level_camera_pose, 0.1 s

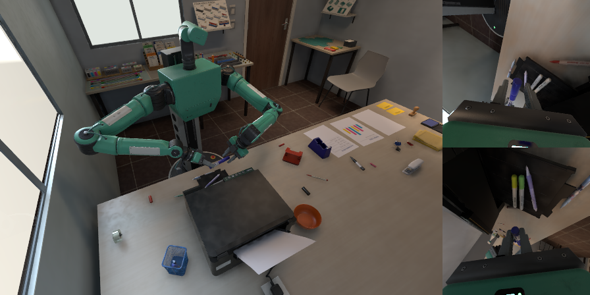R -69 774 729, 78 62 4, -49 57 66, 15. L 16 773 782, -56 83 5, 55 41 -73, 35. Base. Camera 927, -1 67 75, 100 2 0
R483693432578562504451557566015 L504693446444583505555541427035 B500500500

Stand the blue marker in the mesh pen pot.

R482693432578562504451557566000 L504693446444583504556541428035
